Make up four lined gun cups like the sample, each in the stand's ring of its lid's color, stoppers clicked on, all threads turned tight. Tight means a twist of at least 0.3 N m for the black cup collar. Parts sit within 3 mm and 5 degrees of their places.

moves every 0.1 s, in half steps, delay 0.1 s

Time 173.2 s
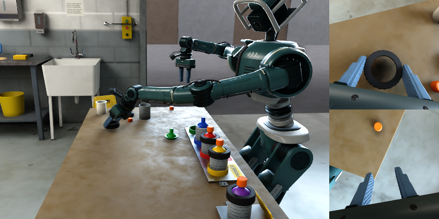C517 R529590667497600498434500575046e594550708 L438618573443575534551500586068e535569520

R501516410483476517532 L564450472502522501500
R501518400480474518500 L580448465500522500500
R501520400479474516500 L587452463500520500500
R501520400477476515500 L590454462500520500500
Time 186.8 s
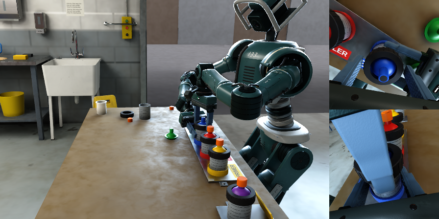C517 R540615529531534411406500467056e536584652 L538606531500600500449500586079e559561460

hold
L500500500500500500460
L500500500500500500460
L500500500500500500460
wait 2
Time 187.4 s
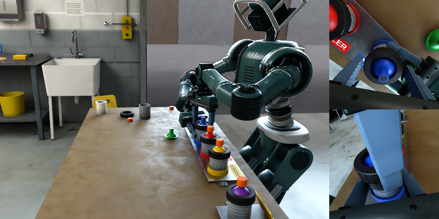C517 R540615529531534411406500467056e536584652 L538606531500600500441500581079e559561460

hold
L500500500500500500460
L500500500500500500490
L500500500502508501490
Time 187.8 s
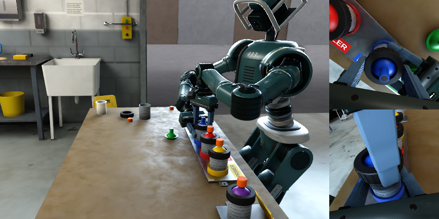C517 R540615529531534411406500467056e536584652 L538606530500600500441500581068e559561460

L500500500502544501490e501490498
L499500502500582500500
L499500502500598500500
L500500500500602500500
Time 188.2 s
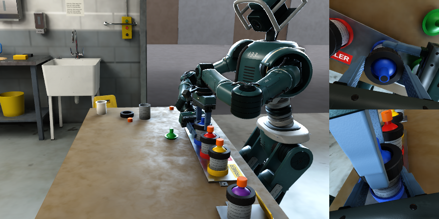C517 R540615529531534411406500467056e536584652 L538606531500600500489500599068e559560460

L500500500502602501500
L500500500500604500500
L500500500500602500500
L500500500500602500500
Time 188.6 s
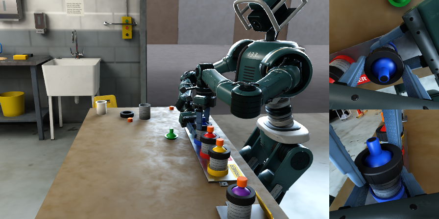C517 R540615529531534411406500467056e536584652 L538606531500600500562500578068e559560460

L501500498500602500500e500492500
L501500498500604500500
L498500499500602500500
L498500499500602500500
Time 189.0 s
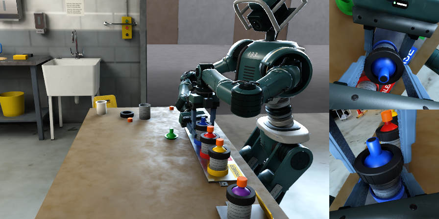C517 R540615529531534411406500467056e536584652 L538606531500600500598500521068e559559459

L498500499500602500500
L498500499500602500500
L498500499500602500500
L498500499499602502500e497490503
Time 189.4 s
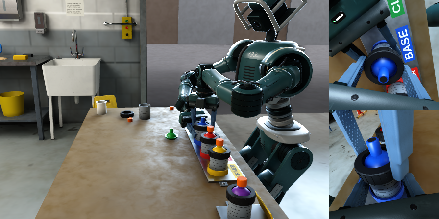C517 R540615529531534411405501467056e536584652 L538606531500600500584500446068e559559459

L498500499499602502500
L497500497500602500500
L496500499500600500500
L496500499499600502500
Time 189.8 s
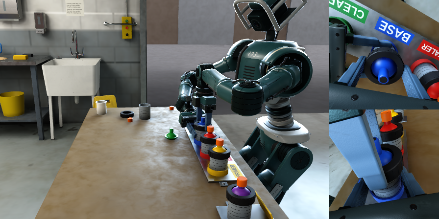C517 R540615529531534411405501467056e536584652 L539606531501600500513500401068e559558459

L497500500499602502500
L497500500499596502500
L497500500499560502500
hold
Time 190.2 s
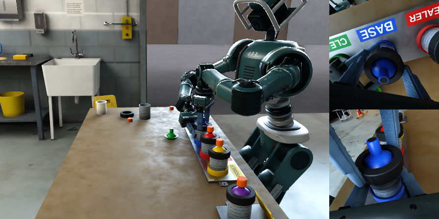C517 R540615529531534411406500467056e536584652 L539606530500600500451500413068e559558459

hold
hold
L497500500499500502511
hold
L497500500500500500500
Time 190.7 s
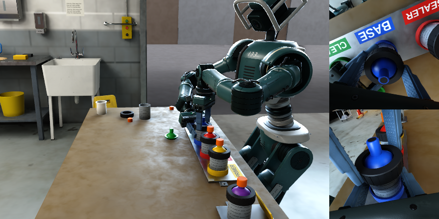C517 R540615529531534411406500467056e536584652 L538606530500600500450500413070e559558459

hold
L500500500500474500500
L500500500500430500500e499496502
L500500500500402500500
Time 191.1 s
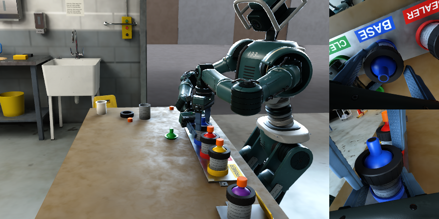C517 R540615529531534411406500467056e536584652 L538606530500600500457500410079e559558459

L500498500500392500500
L500500500500392500500
L500500500500390500500
L500500500500390500500
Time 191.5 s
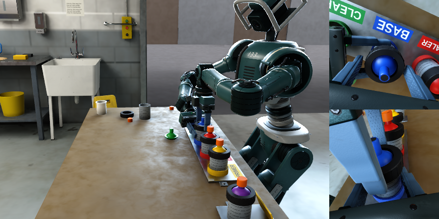C517 R540615529531534411406500467056e536584652 L538606530500600500533500406079e559558459

L502500501500390500500e499496502
L502500501500390500500
L500500500500392500500
L500500500500392500500
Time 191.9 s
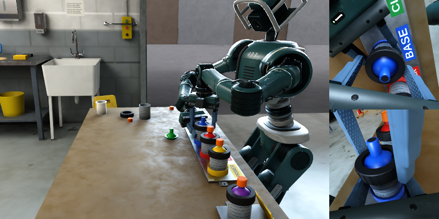C517 R540615529531534411406500467056e536584652 L538606531500600500592500462079e558558459

L500500500500392500500
L500500500500390500500
L500500500500390500500
L500500500500390500500
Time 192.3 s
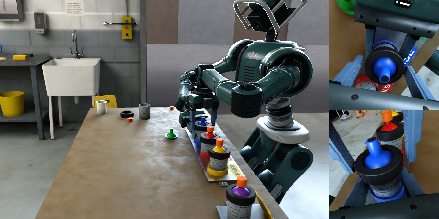C517 R540615529531534411406500467056e536584652 L538606531501600500591499542079e559560459

L500500500500392500500e500498500
L500500500500392500500
L500500500500392500500
L500500500500390500500
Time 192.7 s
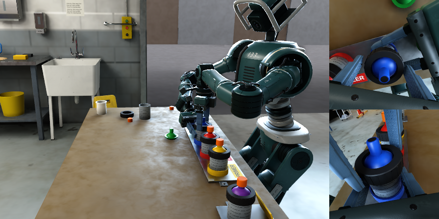C517 R540615529531534411406500467056e536584652 L538606531500600501530499596079e559560459

L500500500500390500500
L500500500498416499500
L500500500498460499500
L500500500500490500500
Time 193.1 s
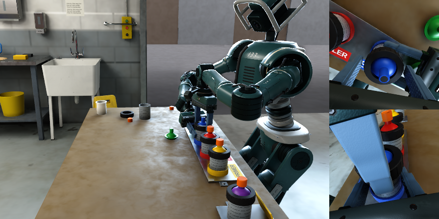C517 R540615529531534411406500467056e536584652 L538606530500600500455500590079e559562460

hold
L500500500500502500460
L500500500500500500460
L500500500500500500460
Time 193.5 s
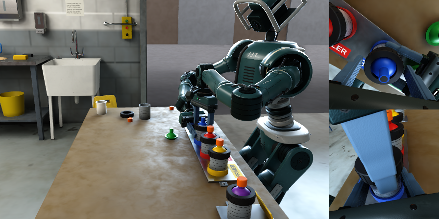C517 R540615529531534411406500467056e536584652 L538606530500600500452500587076e559562460

L499500502500500500460
L499500502500500500490
L500500500500500500490
L500500500502524501490
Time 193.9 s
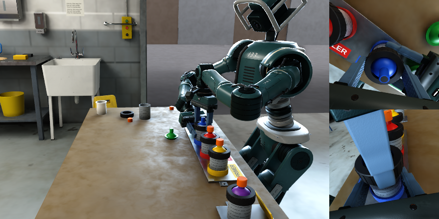C517 R540615529531534411406500467056e536584652 L538606530500600500451500587067e559562460

L500500500500566500500e501490496
L500500500500592500500
L500500500500600500500
L500500500500602500500
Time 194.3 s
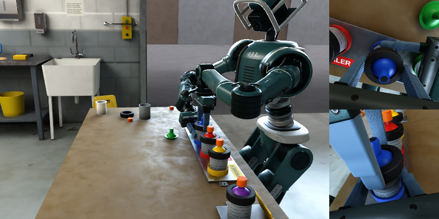C517 R540615529531534411406500467056e536584652 L538606530500600500492500600067e559560460

L500500500500602500500
L500500500500604500500
L500500500500602500500
L500500500500602500500
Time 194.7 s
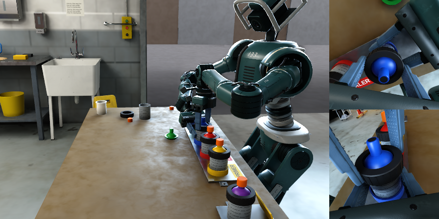C517 R540615529531534411406500467056e536584652 L538606531500600500571500570067e559560460

L498500499500602500500
L498500499500604500500e499490502
L498500499500604500500
L498500499500602500500
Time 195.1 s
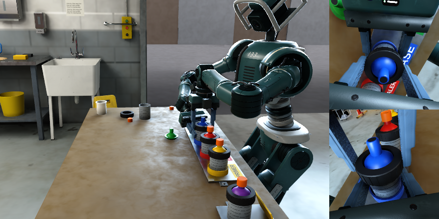C517 R540615529531534411405500467056e536584652 L538606531500600500600500509067e559559459

L498500499499602502500
L498500499499602502500
L498500499500602500500
L498500499500602500500
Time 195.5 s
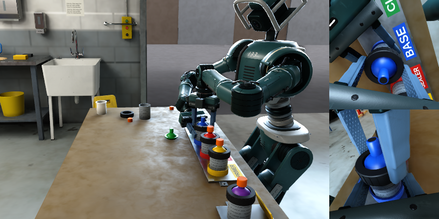C517 R540615529531534411405500467056e536584652 L538607531500600500578500437067e559559459

L498500499499602502500
L497500500499602502500e497490500
L496500499499602502500
L496500499500602500500
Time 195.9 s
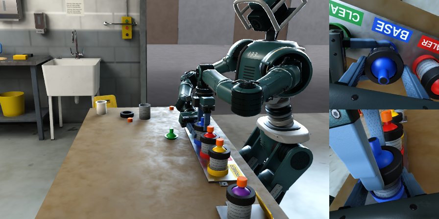C517 R540615529531534411406500467056e536584652 L539607531500600500501500400067e559558459

L496500499500602500500
L497500500499580502500
L497500500499538502500
hold
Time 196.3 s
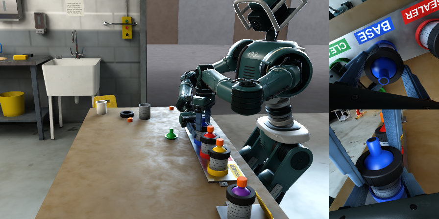C517 R540615529529534410405500470056e536584652 L538607530501600500446500416067e559557459

hold
R502500501502490501526 L499500502502510501517
hold
L498500499499508502500
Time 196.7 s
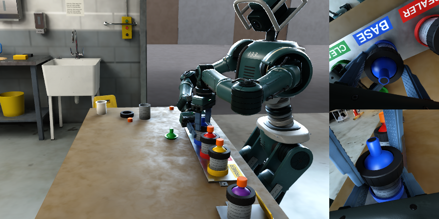C517 R540615529528534410405500470059e536583652 L538607530500600500443500418068e559558459

L500500500
hold
hold
R500498503 L500498500
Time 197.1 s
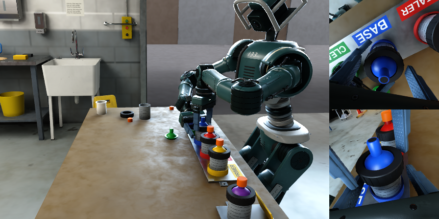C517 R540615529531535411406500467082e536583652 L538607531500600499440499420084e558557459

R497494510 L500486500
R494488521 L499474502500496500500
R491484534506506502500 L491468508500476497500
R486482545512514504500 L479470519497454495460
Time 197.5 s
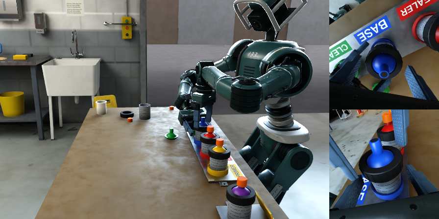C517 R539613534529537412405500469082e536580656 L537602531501600500446500416084e557555460

R485482563519518505500 L460486542496442492460
R487482577523522503500e491380555 L444504560499438492460e443496564
R486482590523522503500e505374561 L437514565499436492500
R490482598522520502500 L436516566499434492500
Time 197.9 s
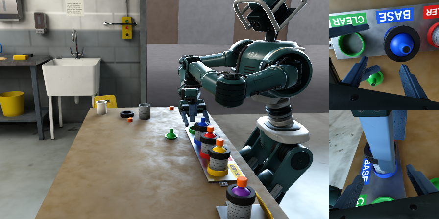C517 R536609548516549414402500482082e534563665 L528601541507600499484500401057e549554469

R492484599523520501500e536396560 L437518568501434493500
R492484599523522501500e545402555 L437520568502434494500
R492486599524524499500e559438564 L436520566503432493500
R493488600527524499500e570480572 L434518568505432494500
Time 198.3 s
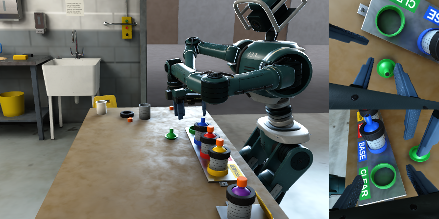C517 R534605570501563422400501499082e542540679 L514605555512599504534500406039e540556485

R492488602528524497500 L433518569505434494500
R490486600527524496500e579502564 L433520569507434495500
R493488600526524493500e580514557 L433520567507434495500
R492488602528524491500 L432518568508434496500
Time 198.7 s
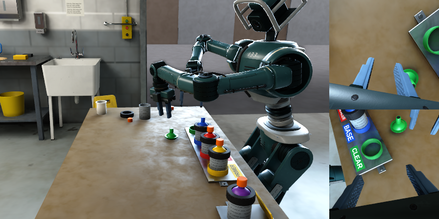C517 R532602592490577436402502518082e559537694 L499609570513598515576500435039e535559500

R494486603528522491500 L430518570508434499500
R494486603528524491500 L430520567508432499500
R495486604526524490500 L435518561507438501500
R495486604526524487500 L443516554507446501500
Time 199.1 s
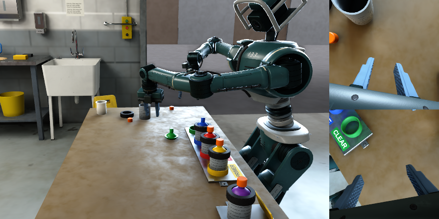C517 R531599614484588455407502537082e576541703 L484612585505597525598500480039e533561516

R495484604524524486500 L458512538504462501500
R497484606524524486500 L474508523503478503500
R498484604523524485500 L487502510503490503500
R498482604522524482500 L495500503502496501500
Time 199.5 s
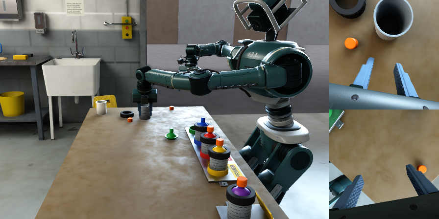C517 R530594640487596475418503557082e590547707 L476614592498596529600501505039e534561529

R498482604522524482500
R498482604522524482500
R500482595520522482500
R501484584517518483500
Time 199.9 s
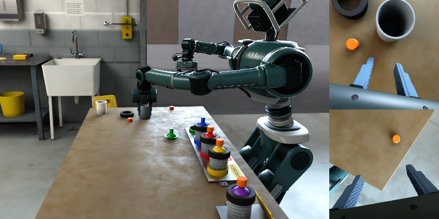C517 R530591659495599490428504570082e593549708 L476614593497596529600501506039e534561529

R501488562511514486500
R500494538508508491500
R500496518504504495500
hold
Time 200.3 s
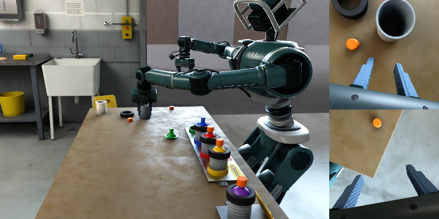C517 R530589671503600497436504576082e594549708 L476614593497596529600501505039e534561529

hold
hold
B505498500
B516494500
B529488500
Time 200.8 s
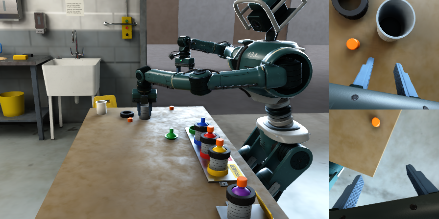C517 R529588671503600497436504577082e593549708 L475614593497596529600501505039e534561529

B538484500
B537484500
B526489500
L504498498
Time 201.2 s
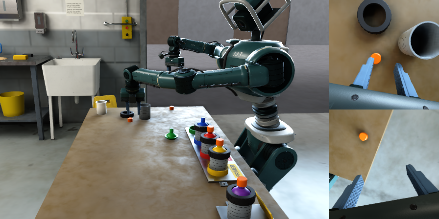C517 R512589677503600497436504576082e575549714 L458615598498596529600501505039e516561535

hold
hold
hold
hold
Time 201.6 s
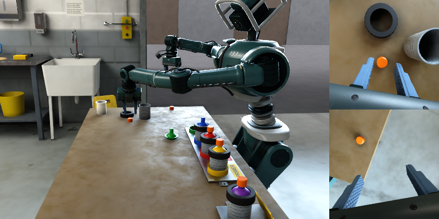C517 R512588677503600497436504576082e576549714 L458614598497596529600501505039e516561534

hold
L500500500
L500508500
L500518500500500497500
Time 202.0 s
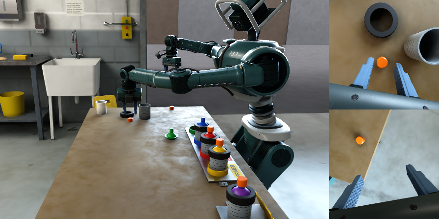C517 R512589677503600497436504576082e576549714 L458615598497596529600501505039e516561534

L498528499
L497536500
L497532500502500501500
L500522500
